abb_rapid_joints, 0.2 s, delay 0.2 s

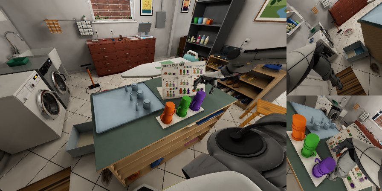R joints 53 124 -75 106 143 -40 -50, 410 -640 189, 0 0 -100, 91 42 0, 79, tips 11 3 134, 26 98 135, 7 98 135, -11 43 72. L joints -14 72 41 134 77 -89 28, 425 523 250, 0 0 -100, -100 0 0, 104, tips 9 10 133, 25 -112 135, 6 -113 135, -11 -113 131. Torso joints 731. Base. Head -27 40. Camera 128 -39 579, 68 -35 -64, -45 -89 0
T_ROB_R: MoveAbsJ [53.3,123.7,-74.8,105.9,142.6,-40.2,-49.8], vmax, fine, tool0;
T_ROB_R: g_MoveTo 79.0;
T_ROB_R: Set_thumb [10.8,3.2,134.2];
T_ROB_R: Set_index [25.7,98.2,135.5];
T_ROB_R: Set_middle [7.0,98.5,135.0];
T_ROB_R: Set_ring [-10.8,43.3,71.9];
T_ROB_L: MoveAbsJ [-14.2,72.3,41.4,134.0,77.1,-89.0,28.1], vmax, fine, tool0;
T_ROB_L: g_MoveTo 103.7;
T_ROB_L: Set_thumb [8.8,9.9,133.1];
T_ROB_L: Set_index [24.9,-112.5,134.8];
T_ROB_L: Set_middle [6.5,-112.6,135.3];
T_ROB_L: Set_ring [-11.4,-113.3,131.3];
Set_torso [731.0];
Set_base [0.0,0.0,0.0];
Set_head [-27.0,40.1];

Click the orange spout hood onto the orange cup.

T_ROB_R: MoveAbsJ [53.0,123.1,-75.7,105.7,142.8,-39.1,-50.7], vmax, fine, tool0;
T_ROB_R: g_MoveTo 75.8;
T_ROB_R: Set_thumb [10.8,5.1,134.2];
T_ROB_R: Set_index [25.7,95.2,135.5];
T_ROB_R: Set_middle [7.0,94.5,135.0];
T_ROB_R: Set_ring [-10.8,43.3,70.9];
T_ROB_L: MoveAbsJ [-14.1,72.3,41.3,134.0,77.1,-89.0,28.1], vmax, fine, tool0;
